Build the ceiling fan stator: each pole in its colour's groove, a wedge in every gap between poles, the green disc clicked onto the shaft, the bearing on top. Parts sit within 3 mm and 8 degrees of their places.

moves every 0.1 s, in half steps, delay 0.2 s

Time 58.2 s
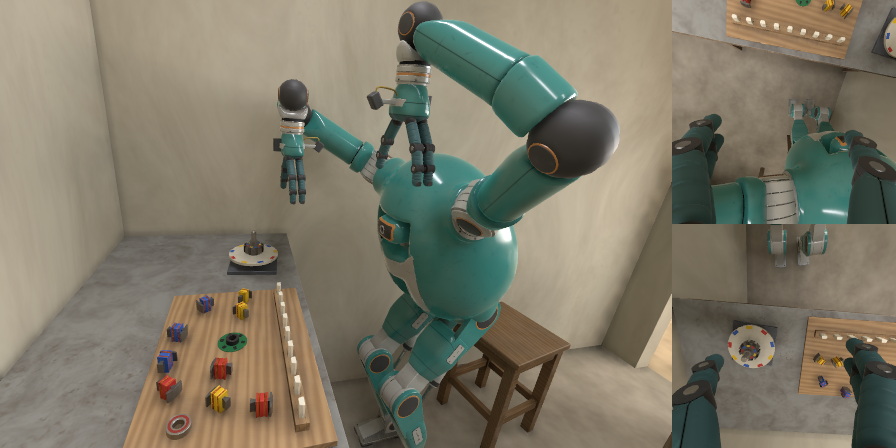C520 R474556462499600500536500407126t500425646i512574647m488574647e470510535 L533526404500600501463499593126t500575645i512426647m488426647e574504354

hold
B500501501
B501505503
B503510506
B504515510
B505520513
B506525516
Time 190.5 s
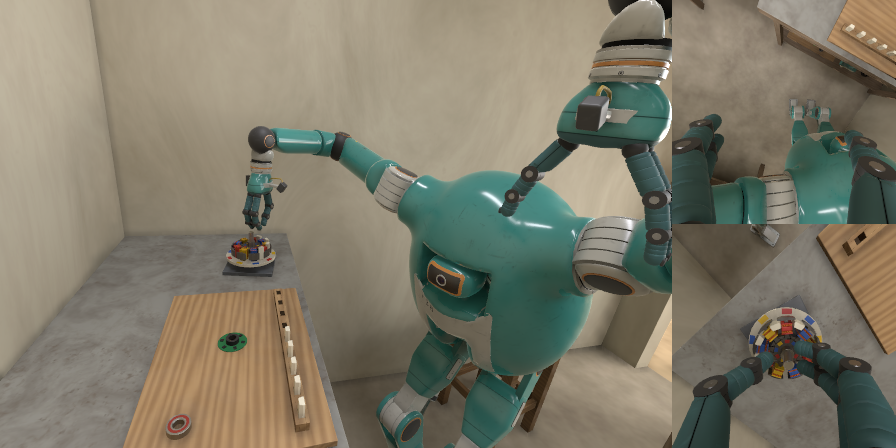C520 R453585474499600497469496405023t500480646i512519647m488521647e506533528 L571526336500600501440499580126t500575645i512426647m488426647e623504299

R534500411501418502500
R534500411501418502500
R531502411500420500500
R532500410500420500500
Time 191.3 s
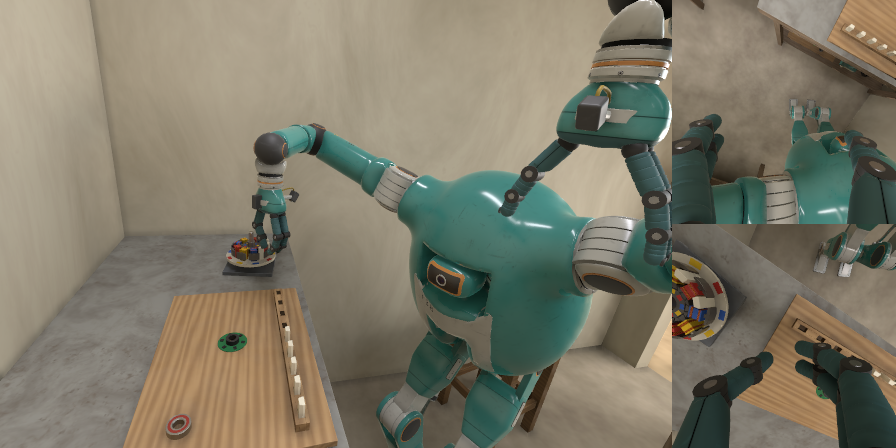C520 R466585435499600499579500439023t500480646i512520647m488520647e485526508 L571526336500600501440500580126t500575645i512426647m488426647e623504299

R532500410500420500500
R532504410500418500500
R531516411500420500500e471492407
R530532414500420500500e476498406
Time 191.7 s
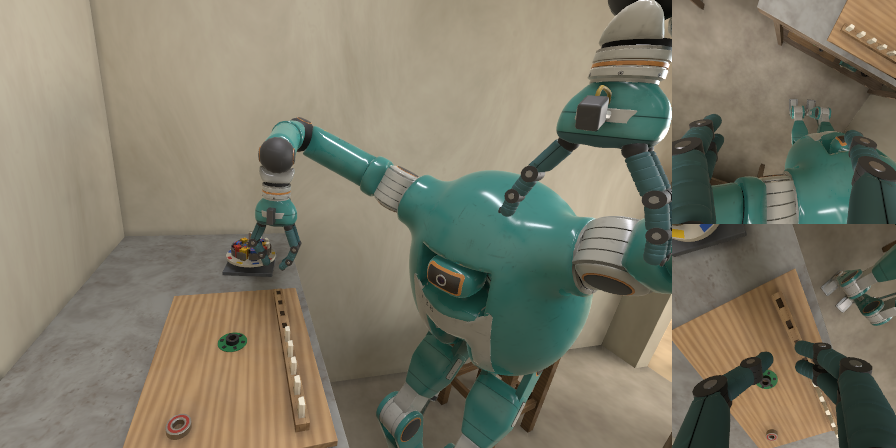C520 R473585415500600500600500496023t500480646i512520647m488520647e475522489 L571526336500600501440499580126t500575645i512426647m488426647e623504299

R530548419500424500500
R526560427499434498500
R518548449499456498500
R510530474498476501500
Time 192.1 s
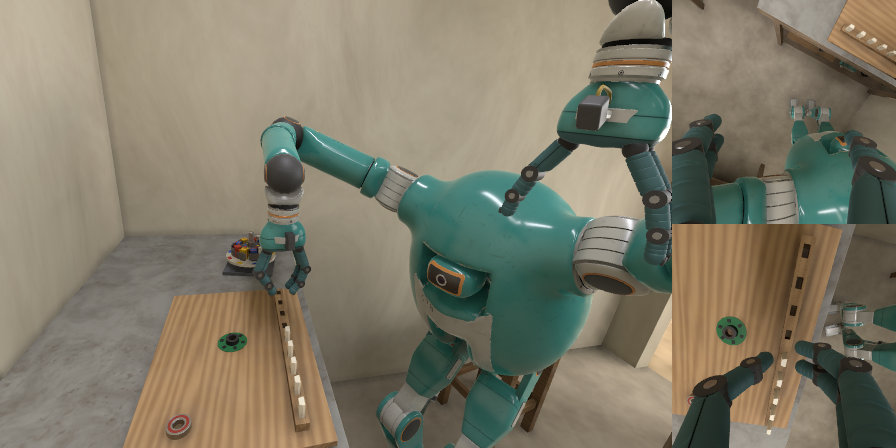C520 R480592396500600501585500553023t500480646i512520647m488520647e469523469 L571526336500600501440499580126t500575645i512426647m488426647e623504299

R504512492498490501500
R502504499
hold
hold
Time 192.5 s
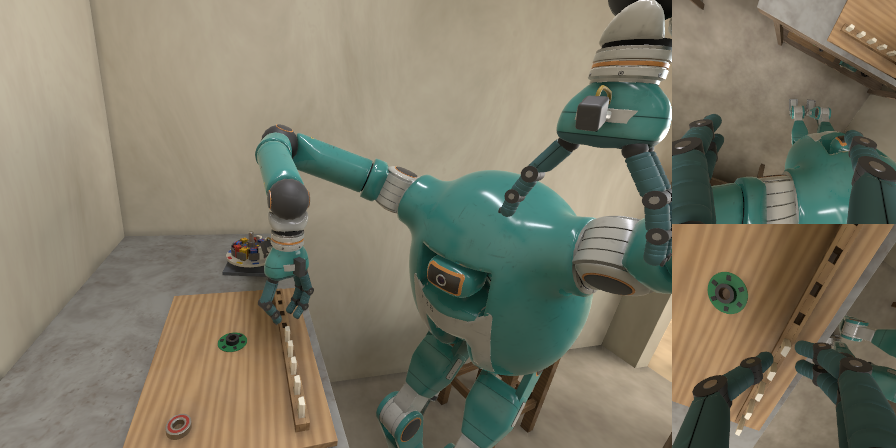C520 R483599389500600500570500571023t500480646i512520647m488520647e467526460 L571526336500600501440499580126t500575645i512426647m488426647e623504299

R498504501t500503500i500496499m500496500
R500512503t500504498m500497499
R500528503500502500500t500503500m500497500
R500538503t500504499i500497499m500498499
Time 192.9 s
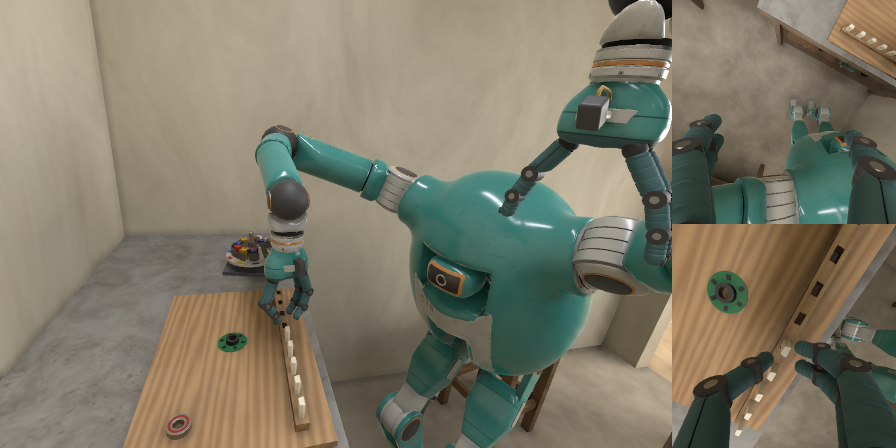C520 R482600389500600500570500571020t500481646i512518647m488518647e467527460 L571526336500600501440499580126t500575645i512426647m488426647e623504299

R501530502t500499500i500500501m500501500
R500518500t500499500i500500501m500499500e499504498
R500508500m500500501e500498500
R500502500e502494499
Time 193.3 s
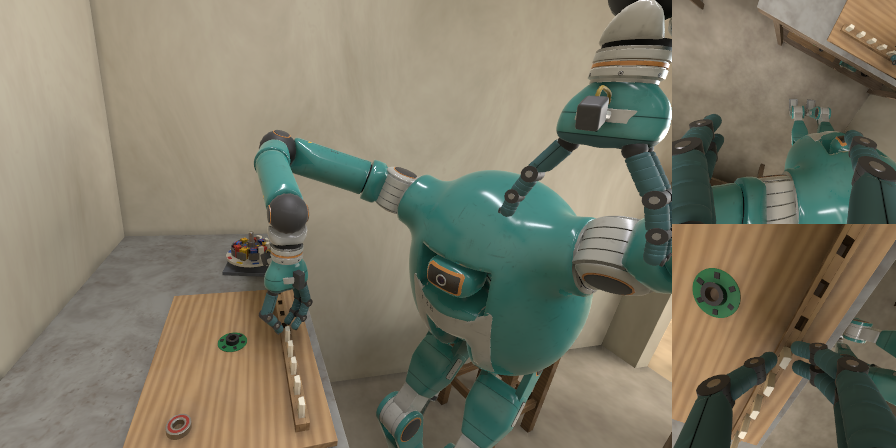C520 R483606389500600500571500570015t500484645i512516647m488516646e467530460 L571526336500600501440499580126t500575645i512426647m488426647e623504299

Ri500500499e500500500
hold
hold
Rt500504501m500496501
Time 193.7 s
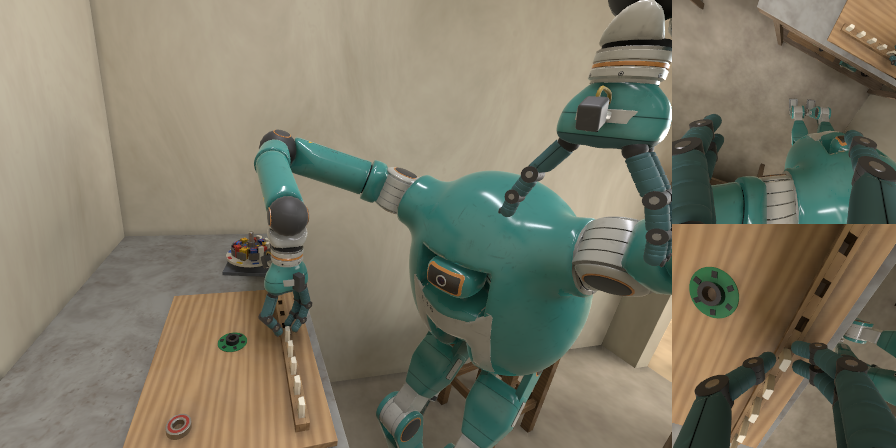C520 R483607389500600500571500570016t500483645i512516647m488516647e467529459 L571526336500600501440499580126t500575645i512426647m488426647e623505299

Rm500495500
Rt500505500m500495499
Rt500504500m500493498
Rm500494498
hold
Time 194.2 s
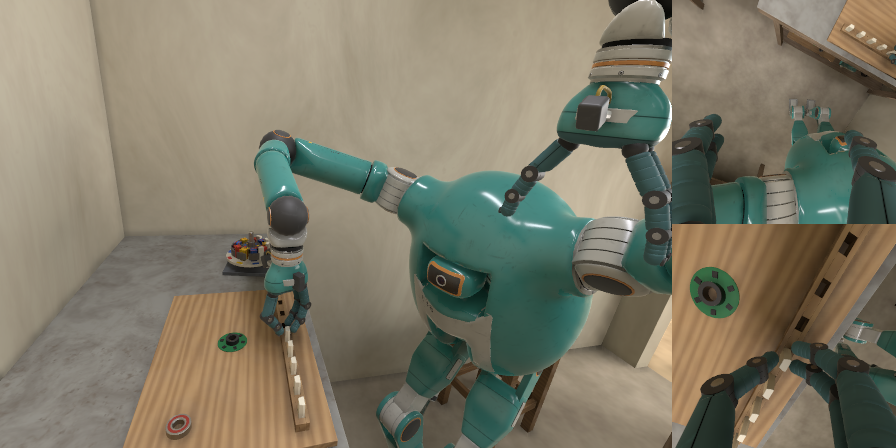C520 R483607389500600500571500570011t500486646i512516646m488512647e467530459 L571526336500600501440499580126t500575645i512426647m488426647e623505299

Rt500502499m500495498
Rt500503499m500494499
Rt500504498
Rt500505498m500494498
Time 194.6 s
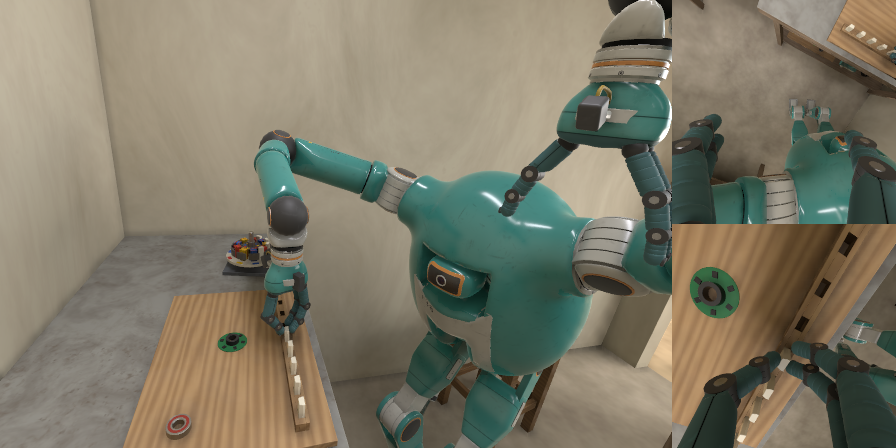C520 R483607389500600500571500570007t500488646i512516646m488509646e467530459 L571526336500600501440499580126t500575645i512426647m488426647e623505299

Rt500506498m500493497
hold
Rt500504499m500497499
R500490500t500503499m500498499
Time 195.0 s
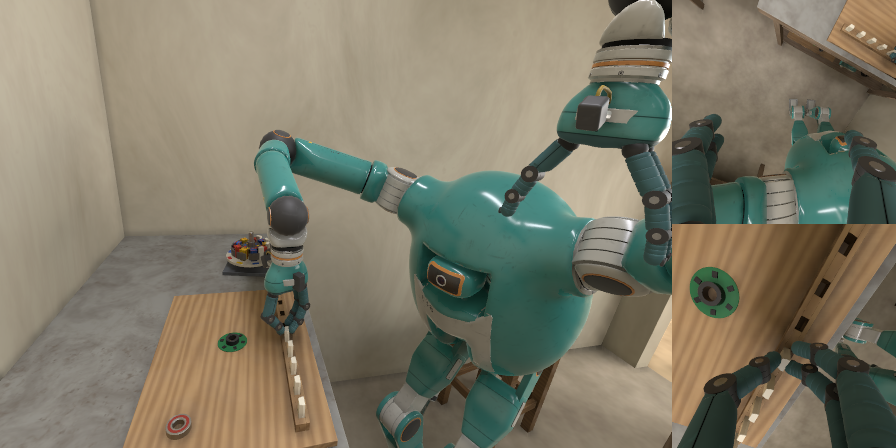C520 R483607389500600500571500570006t500489646i512516646m488508646e467530459 L571526336500600501440499580126t500575645i512426647m488426647e623505299

R500476500500502500500
R498450504t500502499
R494426512500508500500m500496499e510466525
R483428537500524500500e513466548
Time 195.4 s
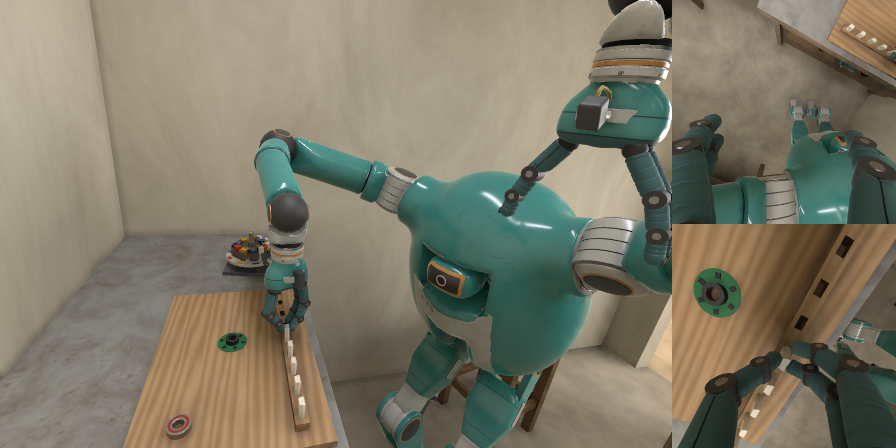C520 R483604389500600500571500570006t500489646i512516646m488509647e467529460 L571526336500600501440499580126t500575645i512426647m488426647e623505299

R470444565500542500500e516476577
R457470594500560500500e521492602
R450488610500572500500e528504617
R448500614502574499500e535512616
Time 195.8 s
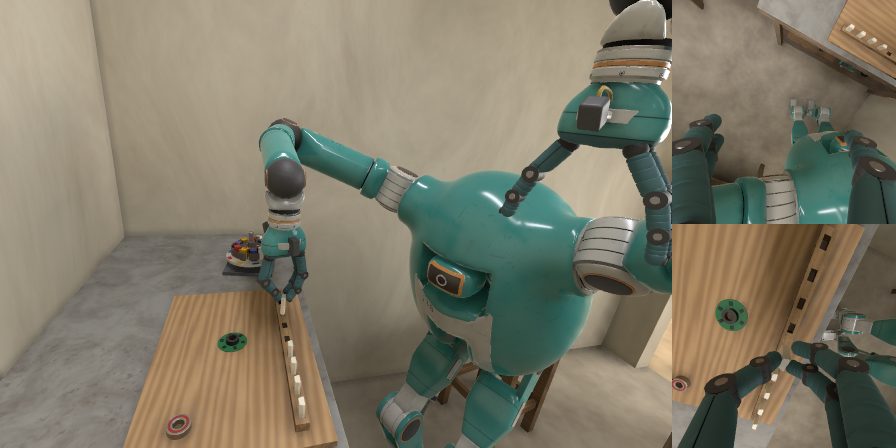C520 R479590397500600500582500557006t500489646i512516646m488509647e470522470 L571526336500600501440499580126t500575645i512426647m488426647e623504299

R446502618502576499500e544514611
R447500615502576499500
R446500618500578500500
R446500618501576502500
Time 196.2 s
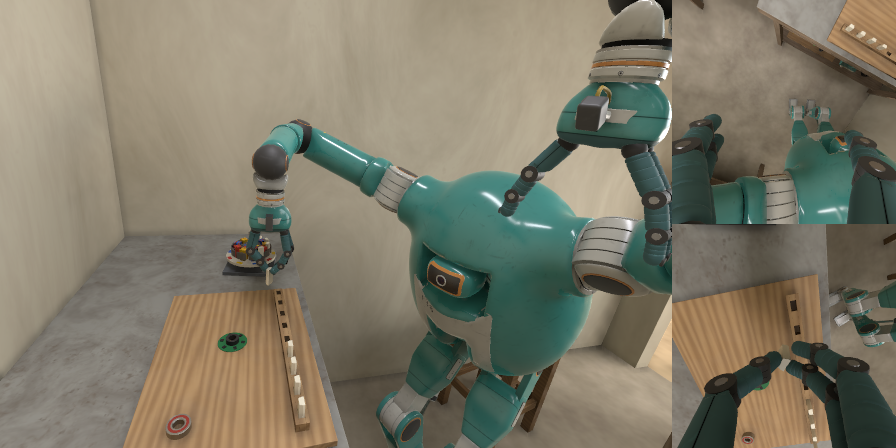C520 R468589422500600499600500505006t500489646i512516646m488509647e477524495 L571526336500600501440499580126t500575645i512426647m488426647e623505299

R447500615503576500500
R447500612502574499500
R451500604500568500500
R463500584501554502500
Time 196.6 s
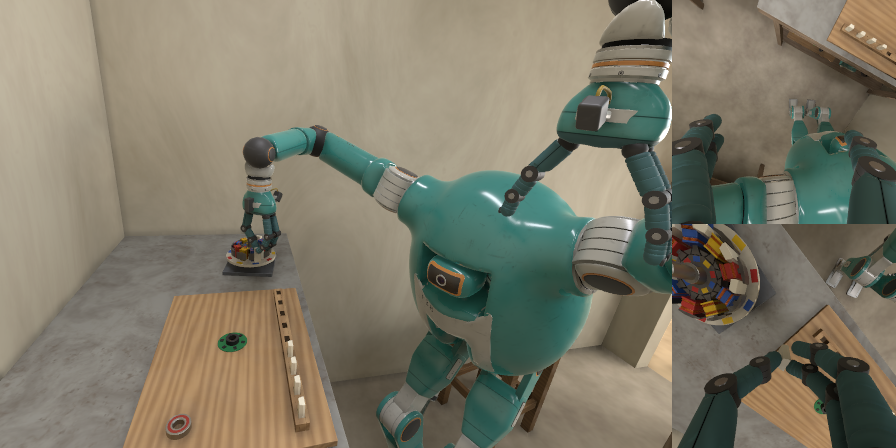C520 R457589448500600499586500448006t500489646i512516646m488509647e490529514 L571526336500600501440499580126t500575645i512426647m488426647e623504299

R474500554503536500500
R487500526502518499500
R495500507500506500500
hold
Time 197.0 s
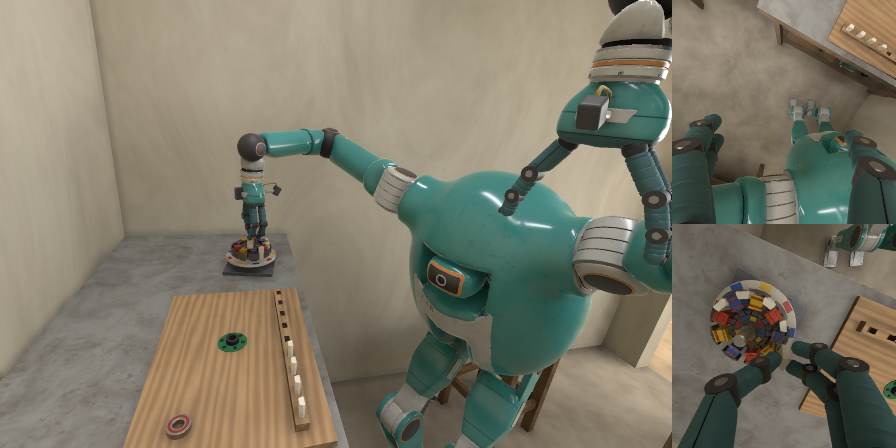C520 R448589466500600500558500419006t500489646i512516646m488509647e497530522 L571526336500600501440499580126t500575645i512426647m488426647e623504299

R500500500
hold
hold
hold
R499500498498498501500
